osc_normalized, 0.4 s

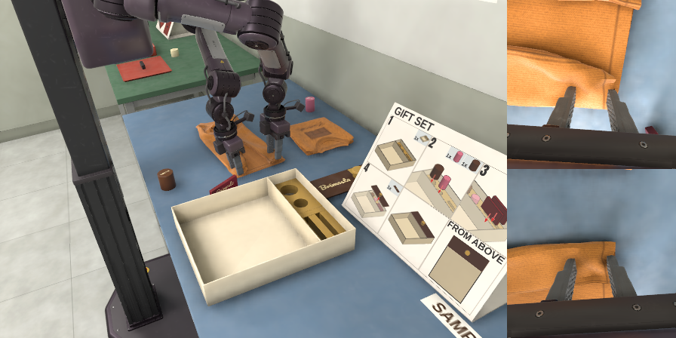R 437 -119 27, -9 0 -100, 11 -99 -1, 38. L 301 -127 17, 13 1 -99, 11 -99 1, 38. Base. Camera -7 -1185 706, 27 80 -54, 92 -38 -9

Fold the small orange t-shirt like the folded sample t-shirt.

[0.000, 0.000, -0.013, 0.000, 0.000, 0.000, 0.32, 0.003, 0.003, -0.017, 0.000, 0.000, 0.000, 0.31, 0.000, 0.000, 0.000]
